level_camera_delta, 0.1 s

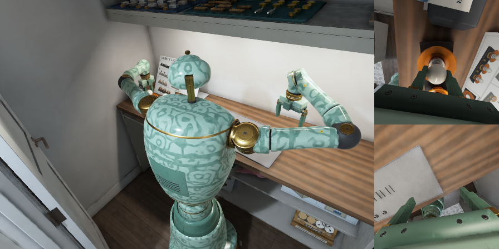R 404 685 824, -1 100 -2, 56 -1 -83, 110. L -367 825 1431, 0 100 -2, 66 1 75, 43. Base. Camera 1772, -7 63 78, 99 10 0

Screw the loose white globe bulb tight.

R500500500 L500500500502553498494 B500500500
